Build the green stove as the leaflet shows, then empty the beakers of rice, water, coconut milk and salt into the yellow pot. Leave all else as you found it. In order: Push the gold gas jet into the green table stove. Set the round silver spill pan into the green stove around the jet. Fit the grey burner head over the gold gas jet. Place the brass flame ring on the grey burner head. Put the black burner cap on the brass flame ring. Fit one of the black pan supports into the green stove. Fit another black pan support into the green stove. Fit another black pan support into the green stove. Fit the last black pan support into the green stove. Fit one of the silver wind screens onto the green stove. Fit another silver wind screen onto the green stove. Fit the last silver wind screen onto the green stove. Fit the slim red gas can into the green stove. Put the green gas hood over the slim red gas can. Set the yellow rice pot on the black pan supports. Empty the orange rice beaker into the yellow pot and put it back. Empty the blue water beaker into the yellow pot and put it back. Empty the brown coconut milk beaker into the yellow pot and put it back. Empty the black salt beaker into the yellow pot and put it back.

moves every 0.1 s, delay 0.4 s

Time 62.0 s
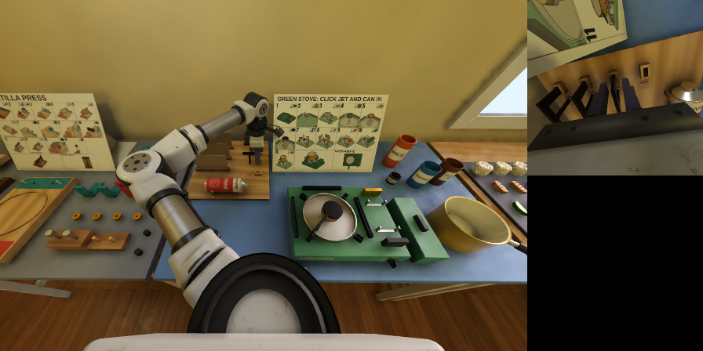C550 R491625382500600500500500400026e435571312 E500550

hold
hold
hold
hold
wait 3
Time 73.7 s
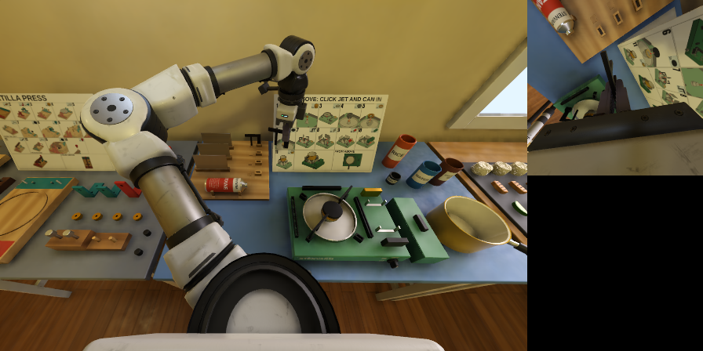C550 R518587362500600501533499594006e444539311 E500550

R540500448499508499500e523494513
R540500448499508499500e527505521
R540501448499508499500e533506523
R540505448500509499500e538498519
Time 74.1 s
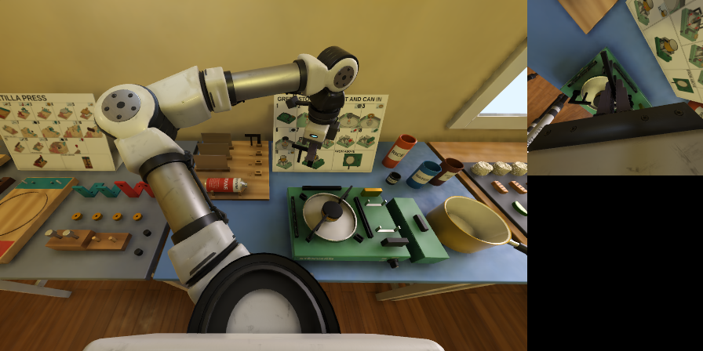C550 R534587340500600500545500589006e447538314 E500550

R538510449500509500500
R534522453500510500500
R530533460499511499500
R520541473499510499500
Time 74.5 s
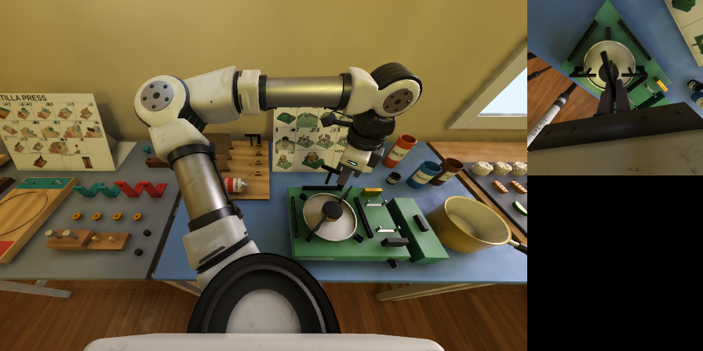C550 R551587318500600500555500583006e459538321 E500550

R511541485499507499500e520517512
R504531494499504500500
R501518499500502500500
R500508501
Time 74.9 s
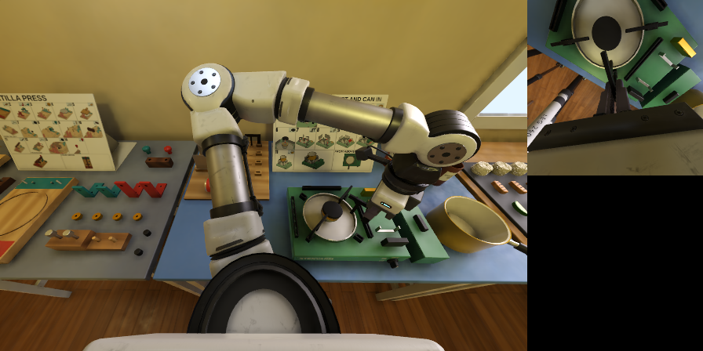C550 R565598300500600500567500574006e476536327 E500550

hold
hold
R500499500
hold
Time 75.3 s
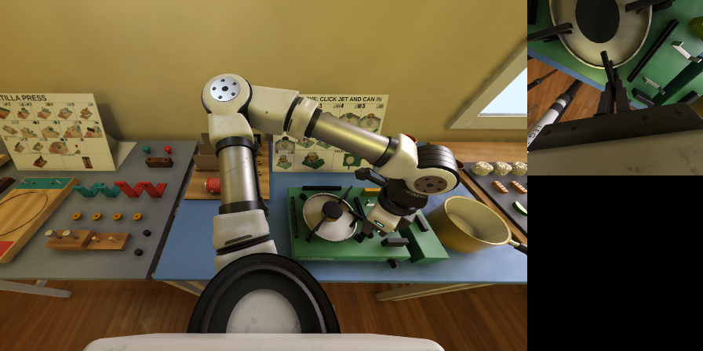C550 R566610298500600500571500570006e482541330 E500550

R500501500
R499503501500499500500
R499504501
R500503501
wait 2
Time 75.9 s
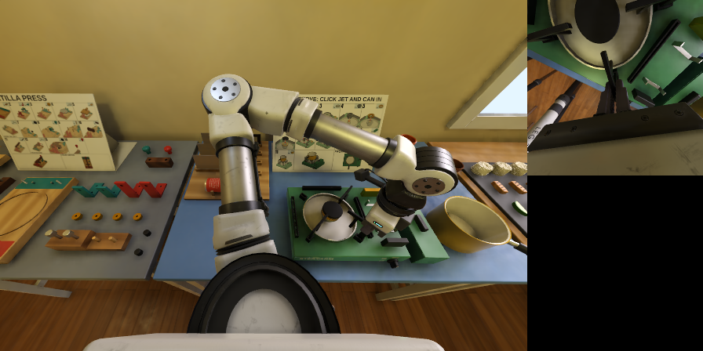C550 R566610298501600500571500571006e482541331 E500550

hold
R500500499499500500500
R500501499
R500503500
R500507500
R500512499
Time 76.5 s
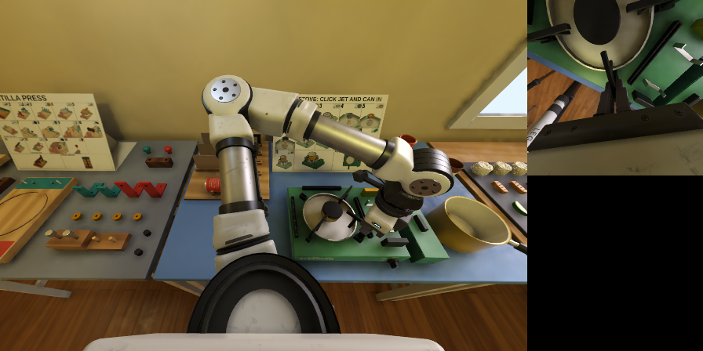C550 R566611298501600500570500571006e482542331 E500550

R500515499
R500510500
hold
hold
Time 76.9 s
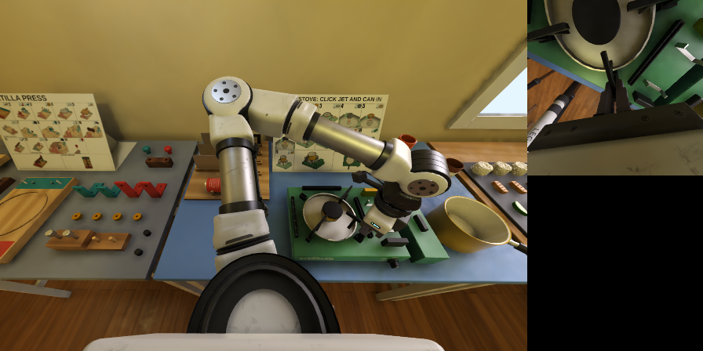C550 R566613298501600499570500571006e482543331 E500550

R500501501500501500520
hold
hold
R500501500
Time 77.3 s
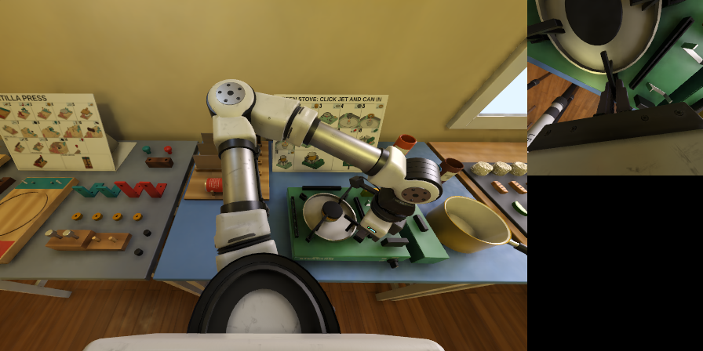C550 R566617298500600499570500571006e483544332 E500550

hold
hold
hold
hold
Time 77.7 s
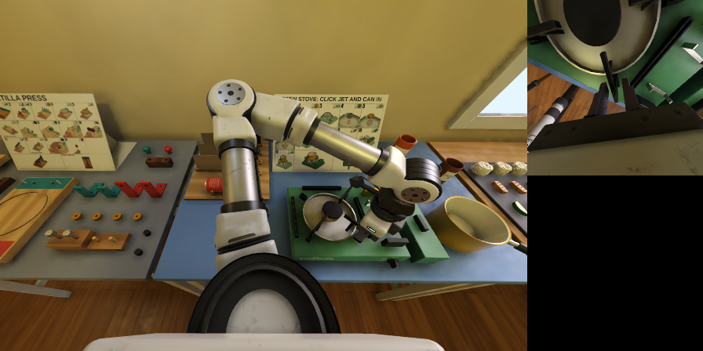C550 R566617298500600499571500570026e483544332 E500550

R500491500
R500482500
R500476501
R498474504500499500500
R488476518499496500500e476498494
R476479534499493499500e459504490
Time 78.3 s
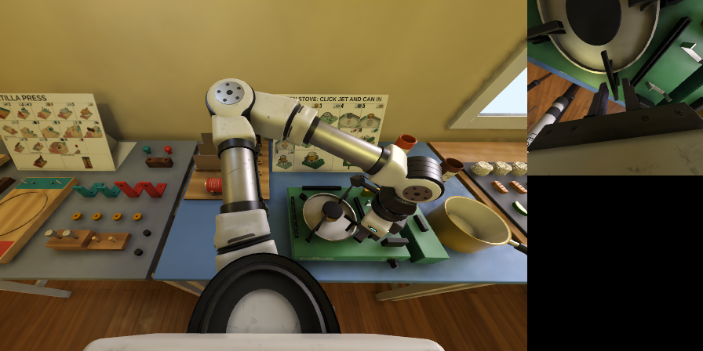C550 R566615298501600499571500570026e483543331 E500550

R468480546498491498500e450508486
R465479550499491498500e451508483
R465479552499490499500
R464480552499490499500
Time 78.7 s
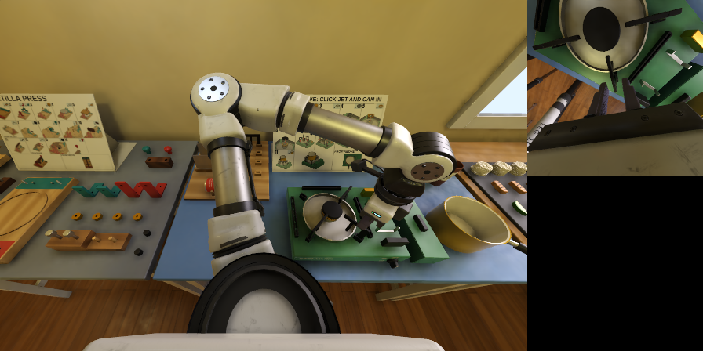C550 R564605301501600499569500572026e478540329 E500550

R464481553499490498500
R463483553499490498500e474508486
R463486554499490498500
R463490554499490498500
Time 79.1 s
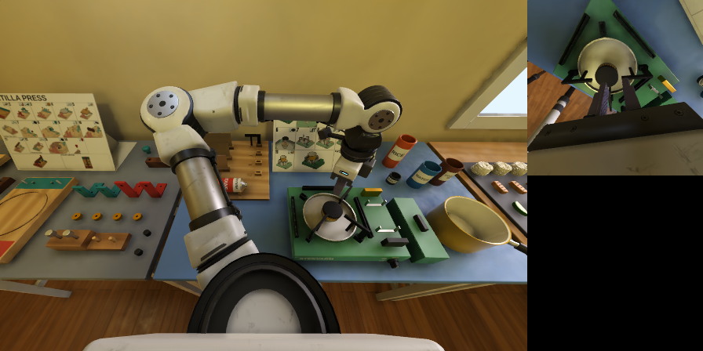C550 R548595324504600497557500582026e458543323 E500550

R462493555500490498500
R462496555500490499500
R462498555500490499500
R463501556500490498500e501509504
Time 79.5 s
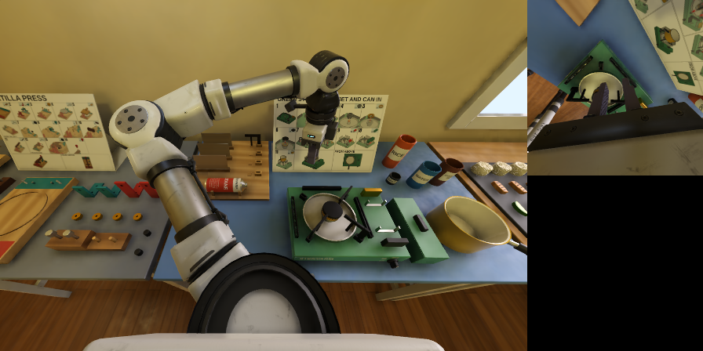C550 R535589343508600495547501588026e446546316 E500550

R463505556500490498500e504511507
R463510555500490498500e507510509
R464516554500489498500e509512511
R466523552500489498500
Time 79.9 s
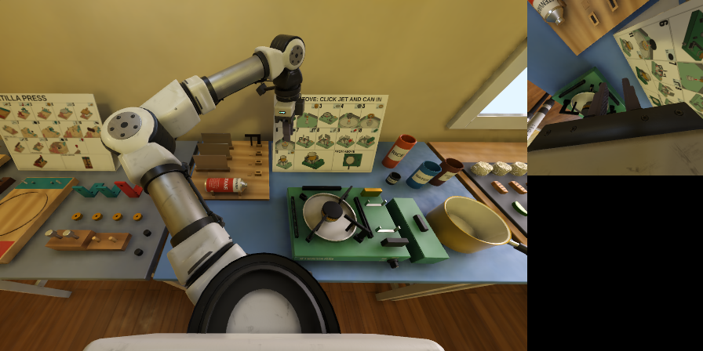C550 R516586369512599495532501595026e442548314 E500550

R468532549500489498500
R471537546501490498500
R475539539501491499500
R481536530501493499500
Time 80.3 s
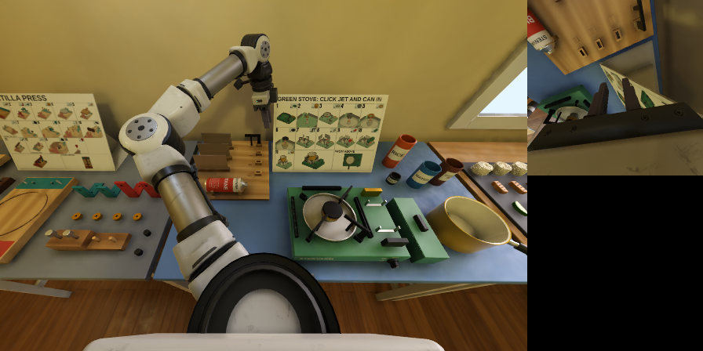C550 R500591392517598496517501599026e445553318 E500550

R491526518501496500500
R498517507
R502507501
hold
